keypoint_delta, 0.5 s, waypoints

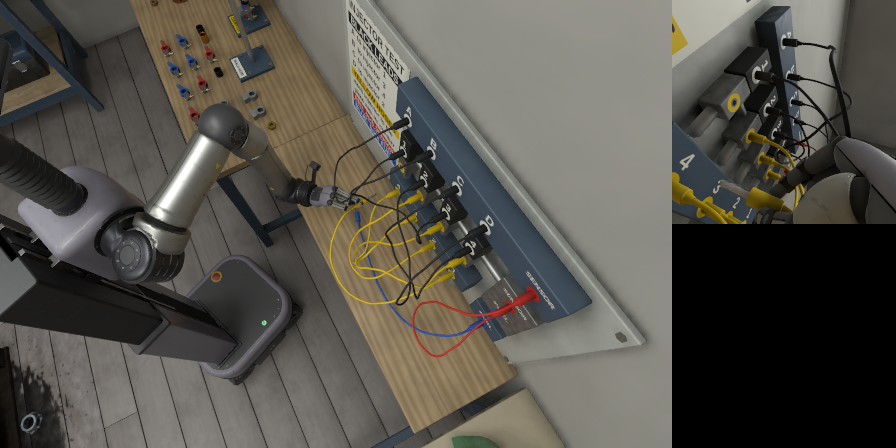R -18 850 407, 91 32 -25, 23 -91 -34, 3, tips 13 28 104, 13 51 105, 6 37 54, -8 35 48. Base. Camera 1819, -8 92 38, 100 8 0

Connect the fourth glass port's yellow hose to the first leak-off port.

R543428525498483474494490478t500505498i501494498m500500500r500501500
